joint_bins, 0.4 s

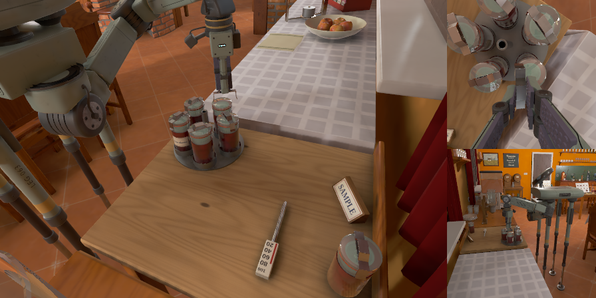R joints -101 110 64 113 -119 -104 -49, 530 243 181, 0 1 -100, -48 88 0, 13. Torso joints 542. Base. Camera 802 -331 504, -34 67 -66, 91 40 -7

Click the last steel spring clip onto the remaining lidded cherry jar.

120 124 128 133 129 128 126 0 128 128 128 128
